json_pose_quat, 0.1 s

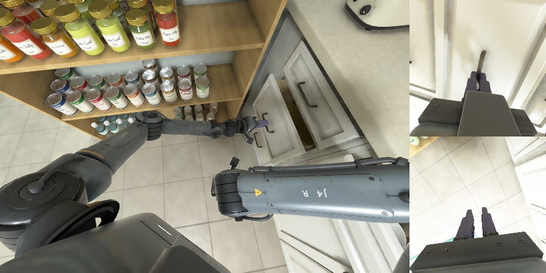R 262 -28 616, 11 1 -99, 37 -93 4, 20. L 652 -73 558, 69 -69 -21, 14 -16 98, 10. Base. Head 31 69. Camera 208 29 1207, 31 19 -93, 52 -85 0
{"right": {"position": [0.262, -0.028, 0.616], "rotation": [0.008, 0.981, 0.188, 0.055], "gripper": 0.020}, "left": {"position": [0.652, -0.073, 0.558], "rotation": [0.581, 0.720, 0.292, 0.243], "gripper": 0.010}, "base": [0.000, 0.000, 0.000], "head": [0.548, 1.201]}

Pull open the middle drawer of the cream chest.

{"right": {"position": [0.261, -0.027, 0.616]}, "left": {"position": [0.635, -0.054, 0.558], "rotation": [0.581, 0.719, 0.296, 0.239], "gripper": 0.000}}
